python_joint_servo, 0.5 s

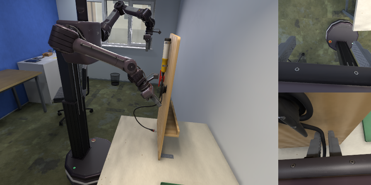R joints 102 57 -123 100 -30 -20 118, 636 -266 360, 67 9 -74, 13 -99 0, 13. L joints -22 139 27 103 -73 42 131, 463 328 561, 0 0 -100, 0 -100 0, 110. Torso joints 943. Base. Camera 652 -982 760, -16 89 -43, 98 21 6
right.servo_j([1.774, 0.998, -2.142, 1.744, -0.515, -0.353, 2.058])
right.gripper.move(0.013)
left.servo_j([-0.380, 2.431, 0.471, 1.795, -1.279, 0.739, 2.284])
left.gripper.move(0.110)
torso.move(0.943)
base.move(0.000, 0.000, 0.000)

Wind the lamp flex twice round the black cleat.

right.servo_j([1.788, 0.988, -2.173, 1.742, -0.509, -0.355, 2.077])
right.gripper.move(0.086)
left.servo_j([-0.379, 2.429, 0.470, 1.799, -1.277, 0.737, 2.286])
torso.move(0.945)
